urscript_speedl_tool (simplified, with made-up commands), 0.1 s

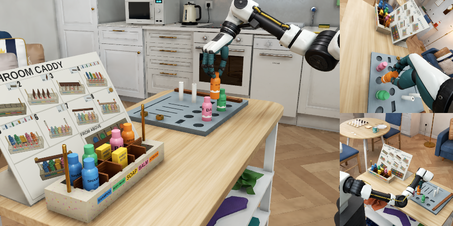R 157 259 1195, 0 100 0, -88 0 -48, 14, tips 15 31 125, 24 61 126, 6 60 125, -10 41 57, -22 42 51. Base. Camera 429, 0 32 95, 100 1 0

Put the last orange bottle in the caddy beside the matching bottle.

speedl(in_tool([0.116, 0.106, -0.083, 0.00, 0.00, -0.04]), a=5)
rq_move(255)
set_thumb([0.000, 0.000, 0.000])
set_index([0.000, 0.000, 0.000])
set_middle([0.001, -0.012, -0.002])
set_ring([0.000, 0.000, 0.000])
set_little([0.000, 0.000, 0.000])
set_base([0.000, 0.000, 0.00])
